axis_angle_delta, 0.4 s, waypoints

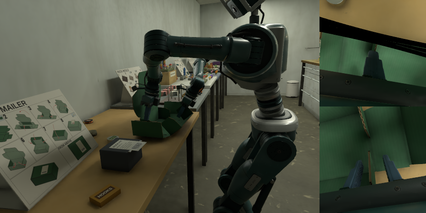R 400 -132 40, 50 0 -87, 1 -100 0, 44. L 502 114 87, 27 0 -96, 1 -100 0, 0. Base. Camera 57 1056 393, 36 -90 -24, -93 -35 -6

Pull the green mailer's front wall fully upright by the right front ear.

right position: 2.9 0.1 -1.2; rotation: -0.02 -0.99 0.12 0.7; gripper: 3.6
left position: 0.2 0.2 -0.9; rotation: 0.89 0.25 0.37 0.3
base: 0.0 0.0 0.0
